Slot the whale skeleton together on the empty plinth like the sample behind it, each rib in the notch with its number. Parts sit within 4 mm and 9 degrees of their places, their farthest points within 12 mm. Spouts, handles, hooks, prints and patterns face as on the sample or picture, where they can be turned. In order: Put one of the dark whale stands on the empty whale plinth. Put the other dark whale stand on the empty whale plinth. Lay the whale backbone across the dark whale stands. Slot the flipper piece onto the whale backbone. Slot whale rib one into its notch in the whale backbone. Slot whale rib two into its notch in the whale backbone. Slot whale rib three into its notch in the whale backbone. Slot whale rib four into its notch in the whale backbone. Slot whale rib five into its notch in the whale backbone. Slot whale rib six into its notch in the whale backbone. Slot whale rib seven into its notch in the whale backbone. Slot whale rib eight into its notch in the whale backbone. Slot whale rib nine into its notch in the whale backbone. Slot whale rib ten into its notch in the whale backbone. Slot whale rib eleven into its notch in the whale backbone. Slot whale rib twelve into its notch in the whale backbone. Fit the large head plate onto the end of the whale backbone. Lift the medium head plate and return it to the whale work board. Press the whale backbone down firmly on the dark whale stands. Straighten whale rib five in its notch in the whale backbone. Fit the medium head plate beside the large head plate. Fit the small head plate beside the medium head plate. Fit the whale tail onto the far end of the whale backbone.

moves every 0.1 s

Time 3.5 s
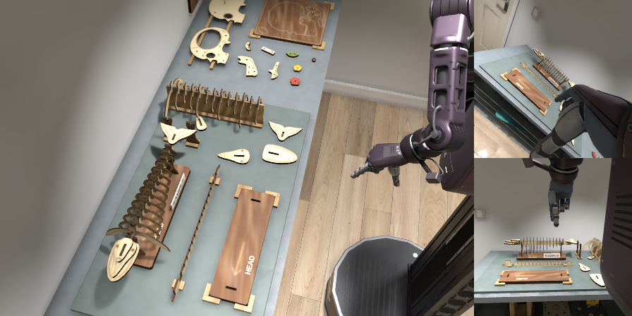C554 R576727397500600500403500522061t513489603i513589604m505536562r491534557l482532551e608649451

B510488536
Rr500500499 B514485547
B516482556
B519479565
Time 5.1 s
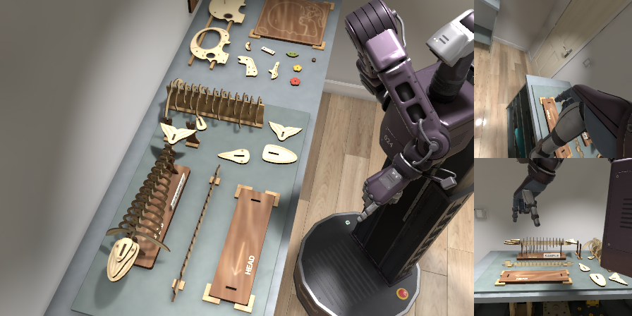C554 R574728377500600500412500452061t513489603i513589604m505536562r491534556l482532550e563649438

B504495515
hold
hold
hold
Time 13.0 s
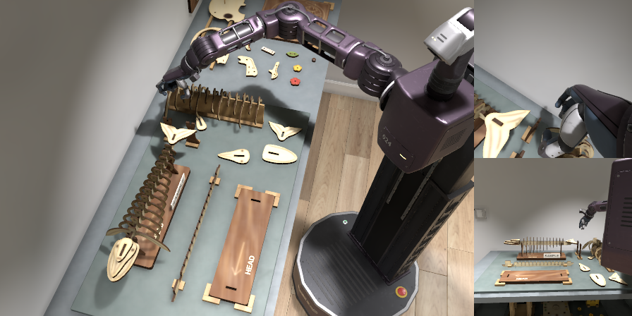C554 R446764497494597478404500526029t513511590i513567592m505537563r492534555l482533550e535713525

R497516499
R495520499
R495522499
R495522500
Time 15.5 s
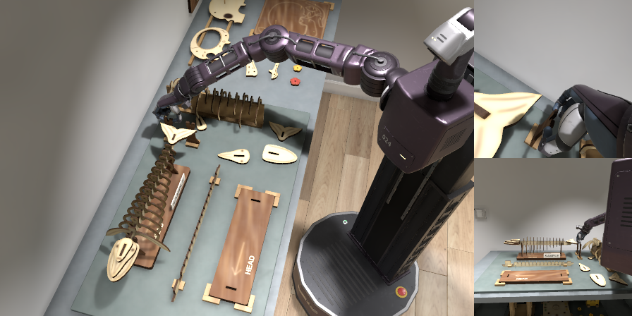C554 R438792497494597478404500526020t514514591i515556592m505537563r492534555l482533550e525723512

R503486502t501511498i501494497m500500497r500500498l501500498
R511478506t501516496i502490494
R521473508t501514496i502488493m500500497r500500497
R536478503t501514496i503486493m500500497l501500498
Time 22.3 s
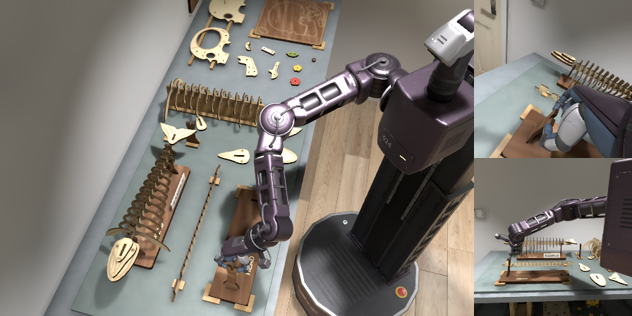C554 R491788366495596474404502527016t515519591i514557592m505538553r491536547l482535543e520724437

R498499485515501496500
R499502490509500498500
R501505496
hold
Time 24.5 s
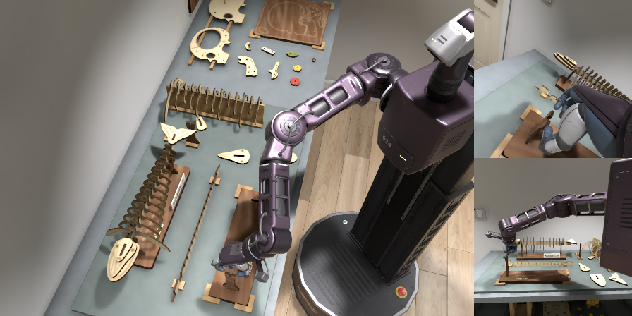C554 R491785363497599484404502528017t514518591i514559592m505536562r491534555l482533550e525719427

R501497499t501508500i501495500
Rt501505500i501495500
R501499500t500504500
Rt499496499i500496499r500500499
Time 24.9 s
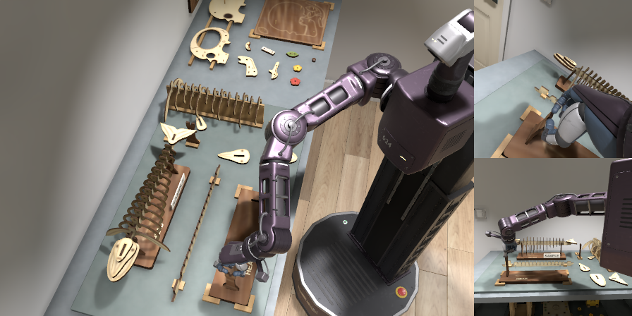C554 R491784362497599484404502528004t515527591i515551592m505536562r491534556l482533550e525718427

R501500500t500498500i500499500r500499500
R501502500t500501500
R501504500
R501504500t500501500i500499500
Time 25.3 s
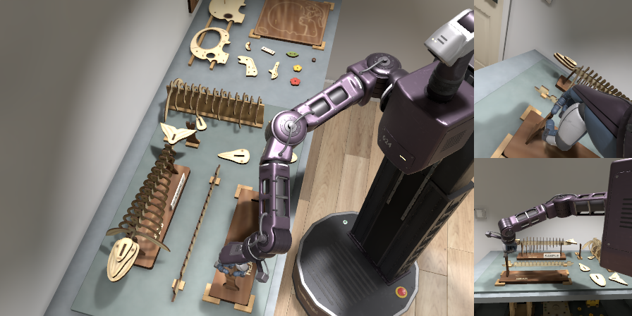C554 R491785363497599484404502528004t515527591i515550592m505536562r491533556l482533550e525719427

R502503500t501505497i501494497m500500499r500501499l500500499
R502503500t500501500i499500500m500500501r500501500l500501500
R502504500t500501500i500501500l500501500
R501504500i499503502m500500501l500500501
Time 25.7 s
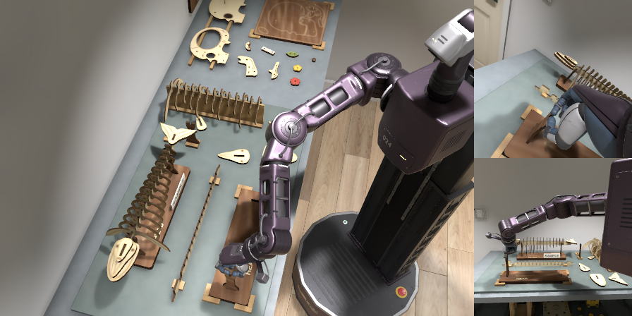C554 R491786363497599484404501528000t515530589i516548590m505536562r491534555l482533550e525720427

R501506500t499499502i499503502
R501507500t499498502i499503502l500499500
R501508500
R501509500i499504502
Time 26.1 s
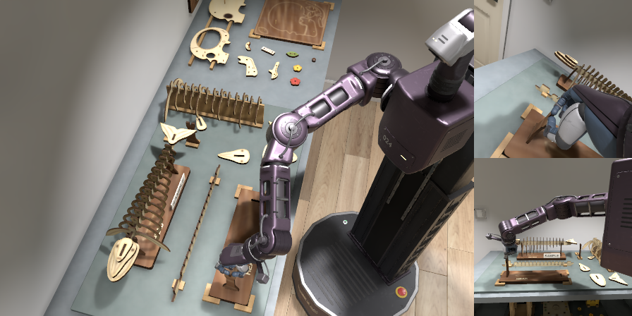C554 R491788363497599484404501528000t515531589i515548590m505536563r491534556l482533550e525721426

R501509500t499497503
R501509500t499496503i499504503
hold
Rt499495504i499505504
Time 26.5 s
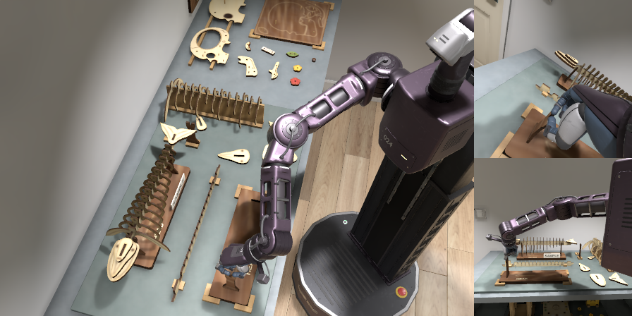C554 R491788363497599484404501528000t515531589i515548590m505536563r491534556l482532550e526721426

hold
R500509499500500499500t499495504
Rt499494504i499506504
R500508500t499488504i498513504
R500506500t498475502i496528501
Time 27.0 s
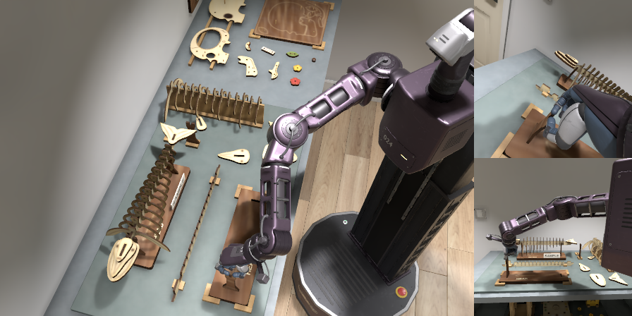C554 R491788363497599483404501528004t515528590i515551591m505536563r491534556l482532550e526721426

R500502499t497471501i496531500
R501494499t497475499i496528498
R500483499t499494498i497519498e498486501
R501469499t500505499i500496500e497472502
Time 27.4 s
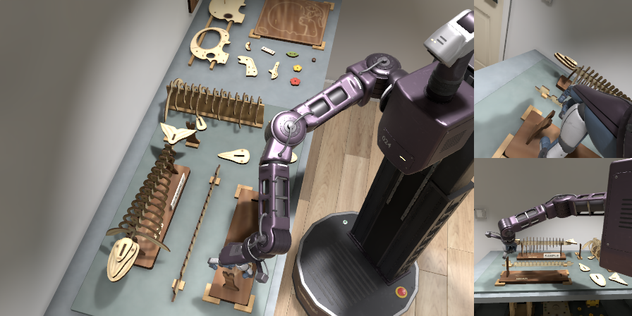C554 R491784362497599484404502528043t512504591i511583590m505536563r491534556l482532550e525719427

R502460500t501508499i501488501e499465502
R502460501t501505499i501486501e500467500
R501466500i501492501e502472501
R501476500
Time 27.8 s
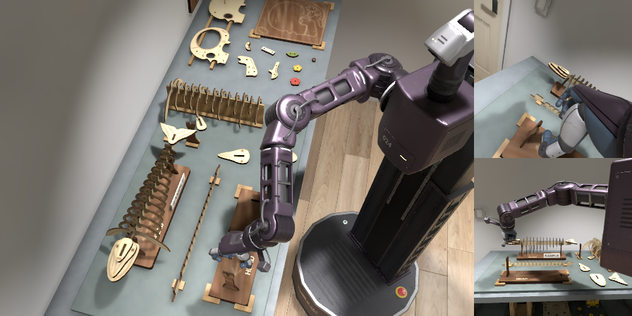C554 R491769362497599484404502528029t513511590i513568591m505536563r491534556l482532550e525705427

R501484500
R501492500
hold
hold
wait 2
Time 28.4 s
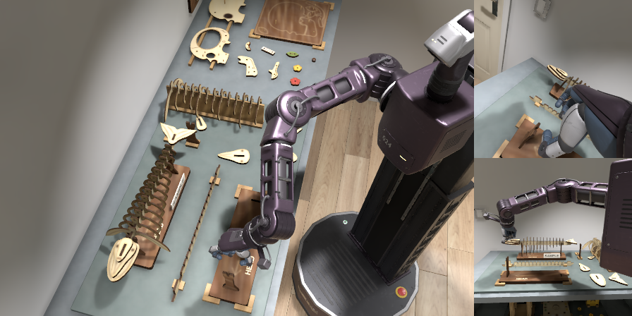C554 R491766362497599484404502528029t513511590i513568592m505536563r491534556l482532550e525703428

B500501497
B500503488
B501506474
B502510460
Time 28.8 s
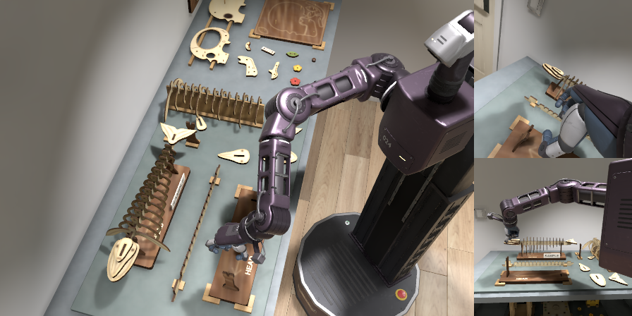C554 R488766368497599484405502532029t513511590i513568592m505536563r491534556l482532550e525703430

B503513449
B503516439
R502499499 B503518431
B504519425
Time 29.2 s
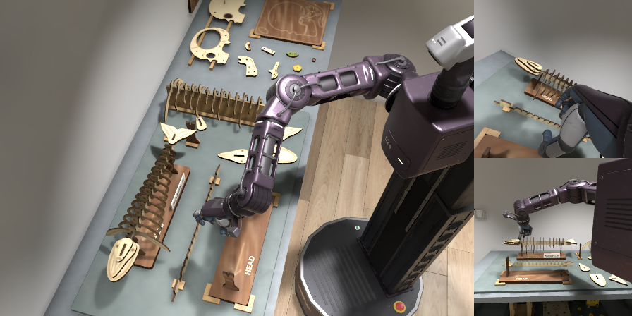C554 R478766388494599485413502549029t513511590i513568592m505536563r491534556l482532550e526703441

B504519424
B504519424
B504519425
B504517430
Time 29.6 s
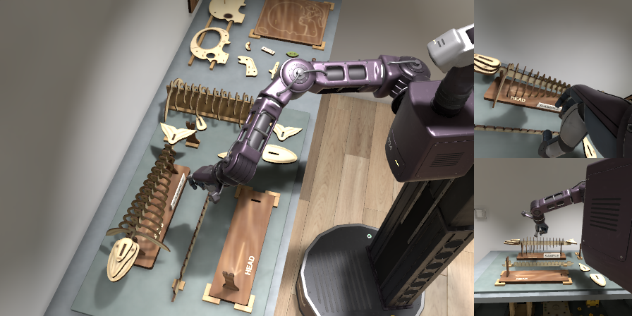C554 R472766413491599487426502567029t513511590i513568592m505536563r491534556l482532550e530703455

B503516437
B503513448
B502510459
B501507471
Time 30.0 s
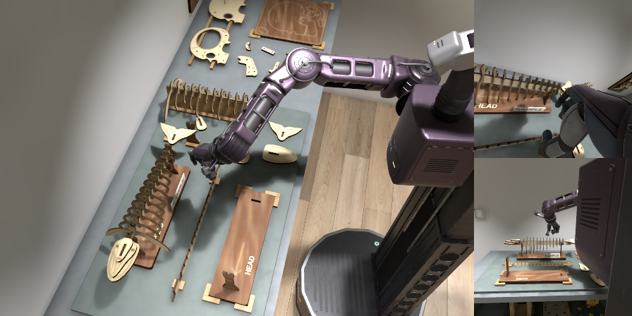C554 R470766431489599488437502577029t513511590i513568592m505536563r491534556l482532550e535703465

B500504485
hold
hold
hold
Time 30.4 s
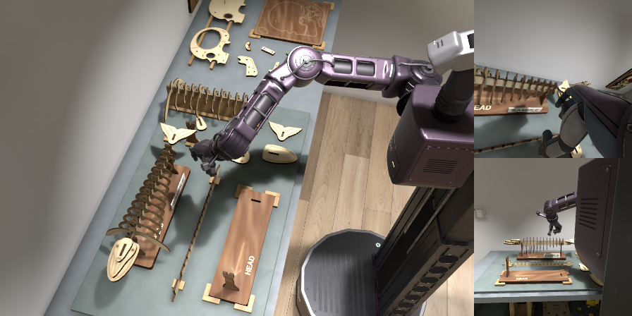C554 R471766433489599488438502578029t513511590i513568592m505536563r491534556l482532550e536703466

hold
hold
R500500505500498500500
R499501512500496500500
R496502525500493501500
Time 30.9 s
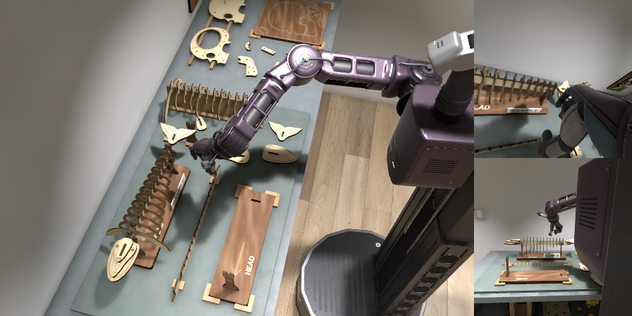C554 R470766435489599488436502577029t513511590i513568592m505536563r491534556l482532550e536703469

R494503536499490501500
R493504544499488501500
R492505548499486501500e511500543
R492505550499486502500e513501542
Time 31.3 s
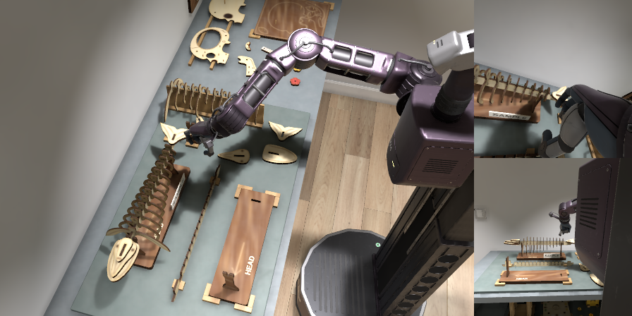C554 R467768452490598485424502565029t513511590i513568592m505536563r491534556l482532550e539703485

R492505550499486502500e514505540
R492505550499485501500e515509537
R491505550499485501500e514510531
R491504550499486502500
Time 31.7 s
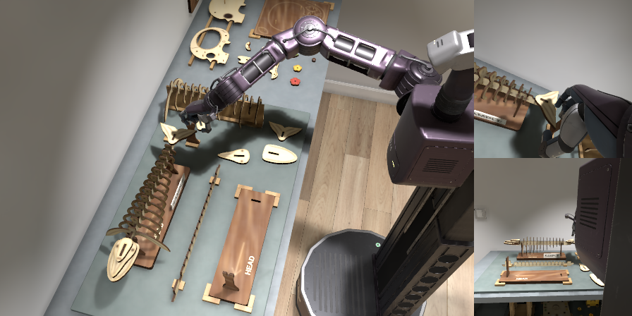C554 R463771473492598481412502547029t513511590i513568592m505536563r491534556l482532550e545706500

R492506549499486502500
R492511544500487502500
R493518535500489501500
R494525519500492501500
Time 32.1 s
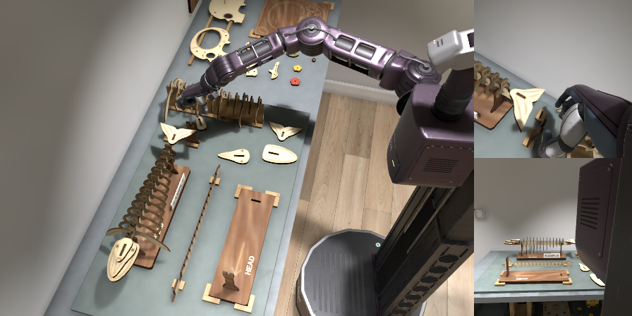C554 R460775492494597479405500530029t513511590i513568592m505536563r491534556l482532550e549714507

R496529506
R498531497
R499529493
R500522493
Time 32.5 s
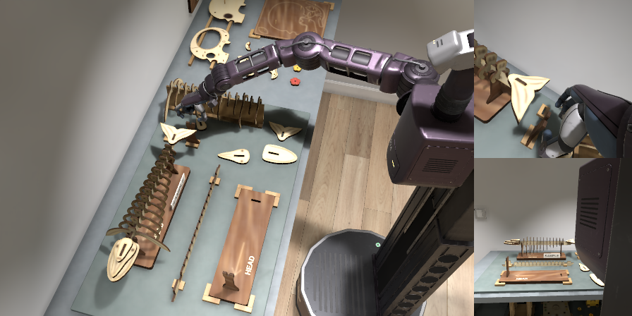C554 R458788493494597478404500527029t513511590i513568592m505536563r491534556l482532550e547724503

R500516494
R501508497
R501502498500499500500
hold
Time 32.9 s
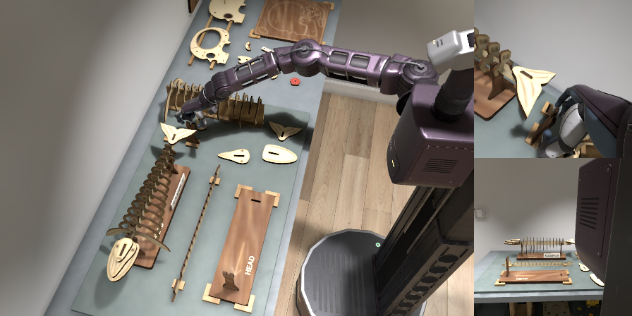C554 R458793492494597478404500527029t513511590i513568592m505536563r491534556l482532550e547727501

hold
R500499499t501504500i501495500
Rt501505500
R500499499i501495500
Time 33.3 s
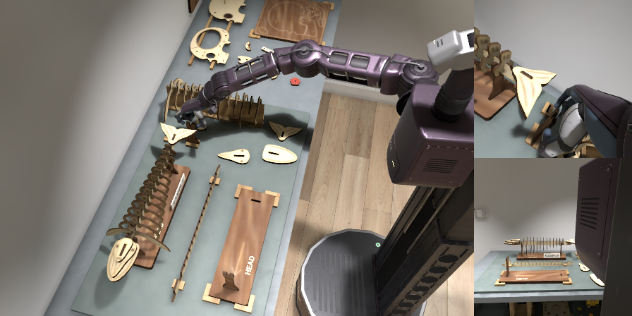C554 R458793492494597478403500526024t513513590i514564592m505536563r491534556l482532550e546727500

Rt500503500i500495500
Rt500502500i500495500
Ri500495500
Rt500497500i501495500
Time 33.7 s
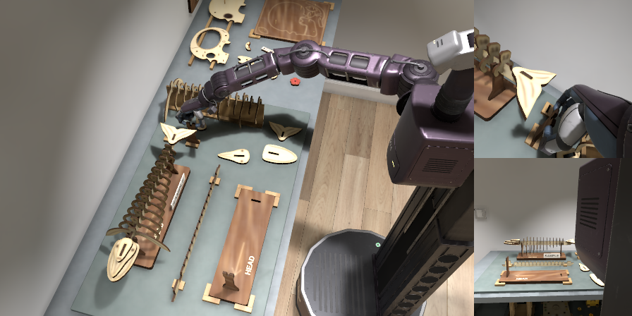C554 R457793492494597478404500526018t513517590i514559592m505536563r491534556l482532550e546728500

R501498499i501495500
R501494500t500502500i500497499
R503488502t501510498i501494497m500500498r500500498l501501498e501488506
R509479506t501515496i502490494m500500497
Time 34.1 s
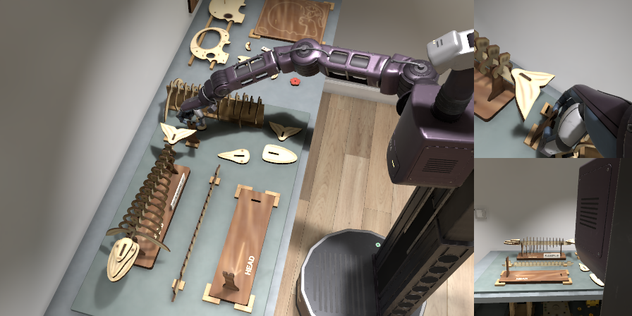C554 R458791492494597478404500526017t513516591i514555592m505536562r491534555l482533550e546725501

R517473508t501514496i502488494r500500497
R530477504t501514496i503486493m500500497l501500498
R542483496m500500497r500500498
R549489490r500500498l500500498
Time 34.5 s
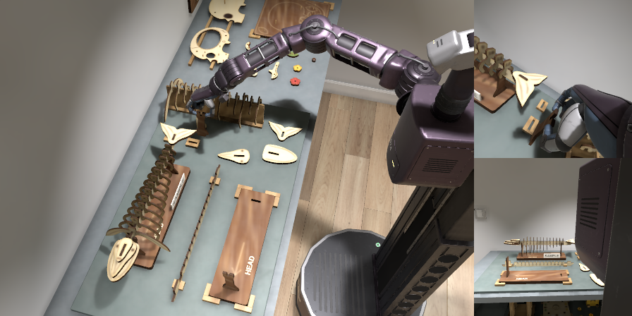C554 R466782494494597478404499526015t514519591i515556592m505536559r492534553l483533548e555714514

R551492486t501513495i501485492m500500497r500500498l500500498
R549494483499500500500
R547495480498500500500i501485493m500500497r500500498l500500498
R544496474496500500500e523501517
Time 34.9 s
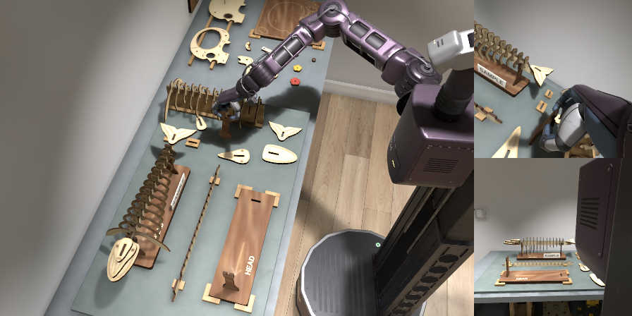C554 R489779488493597477404499527015t514519591i514556592m505537555r492534550l482533545e567711526

R541499468494500501500e516504511
R534502463491499501500i502485492m500501498r500501498l500501499
R529504458489499502500
R523505456488500503500
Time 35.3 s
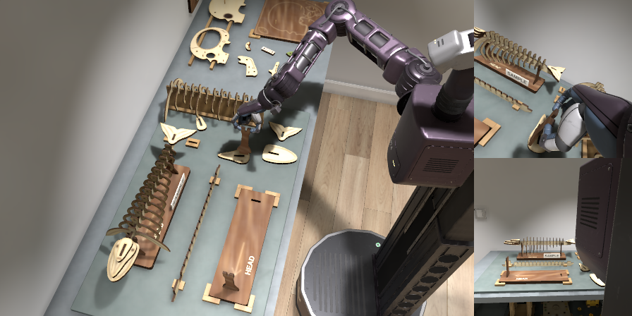C554 R503779473490594466404500527016t514519591i514557592m505537553r492535548l482534544e572714529

R520507454488500503500
R518508452488500503500r500501499l500501499e489521491
R516509453488500503500e488521490
R512510457491499502500
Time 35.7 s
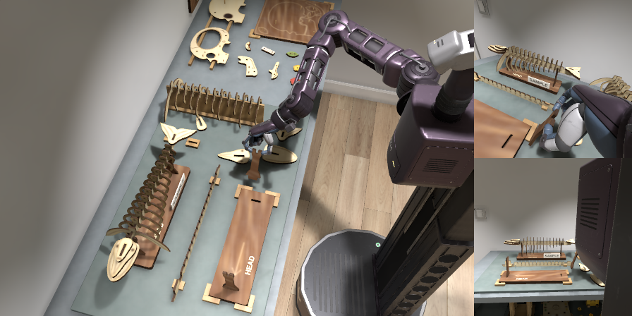C554 R511782453486586451404500527016t514519591i514557592m505538553r492536547l482535543e568723526

R508511462494499501500
R505509471
R503507482
R501503492
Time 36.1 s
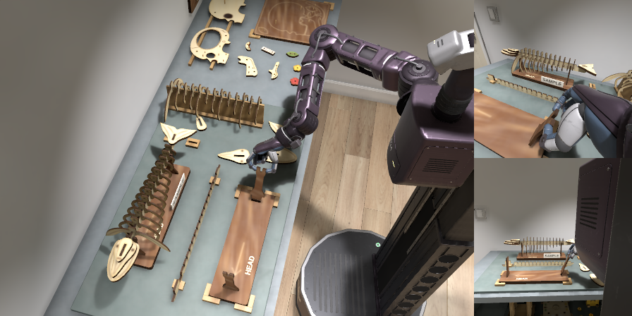C554 R513786441486583446404500526016t514519591i514557592m505538553r492536547l481535543e563730520

hold
hold
hold
Rt499513494
R500500499
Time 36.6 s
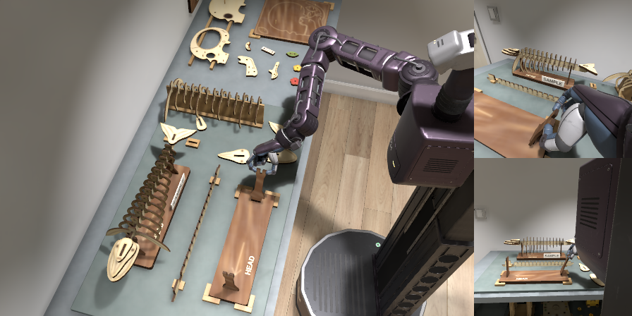C554 R513786441486583446403500526016t514519591i514557592m505538553r492536547l481535543e562731520

R500501499
hold
hold
hold
R499501499500501500500
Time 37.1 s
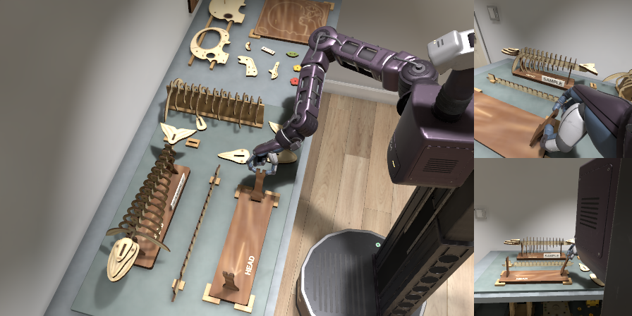C554 R513786441486583446403500526016t513519591i514557592m505538553r492536547l481535543e562731519

R498504499500501499500
R498505499
R500505499
R501505499
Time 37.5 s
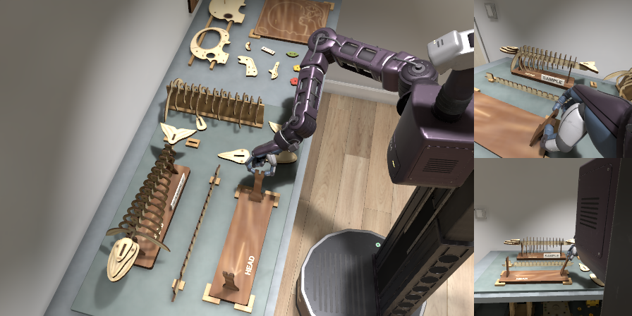C554 R512788441486583446404501527016t513519591i514557592m505538553r492536547l481535543e562732519

R501504499
hold
hold
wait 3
R501499499501500499500
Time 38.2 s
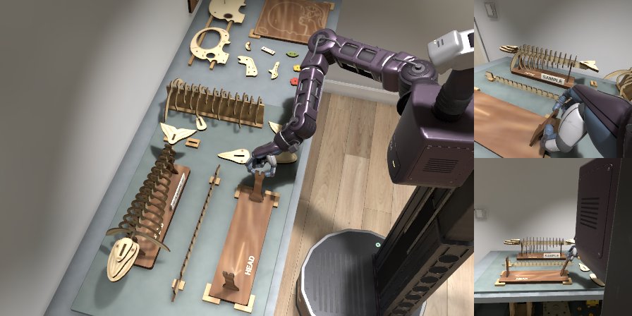C554 R512789441486583446404501527016t513519591i514557592m505538553r492536547l481535543e562733519

R501499500502500499500
R501499500502500499500
R500500499503500499500
R500499497505500499500
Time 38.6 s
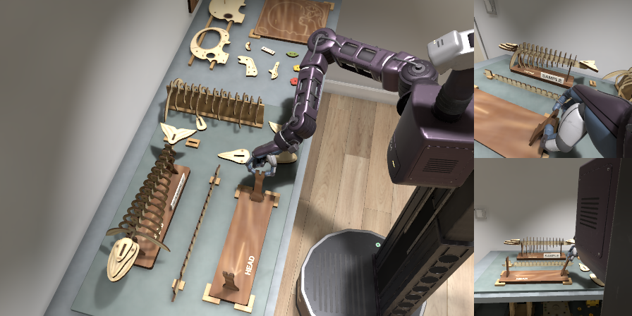C554 R512789441487585449404502527016t513519591i514557592m505538553r492536547l481535543e561732518

R498498492509500498500e484491487
R497497487512500497500e476487478
R496497484515500496500
R497498483516500496500
